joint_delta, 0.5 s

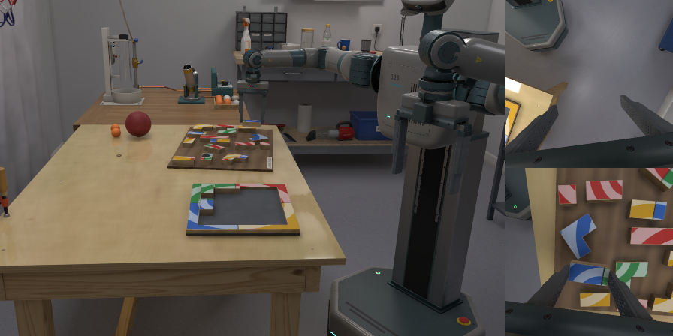R joints 93 120 -93 108 -92 91 -60, 211 -726 85, 0 0 -100, 75 -66 0, 78. L joints 110 58 -95 91 101 -102 34, 602 425 259, 0 0 -100, 0 100 0, 128. Torso joints 599. Base. Camera 1484 1032 620, -56 -76 -33, -81 58 2

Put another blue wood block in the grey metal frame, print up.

R508363481619507493914489 L500501500501500500500500 B500500500
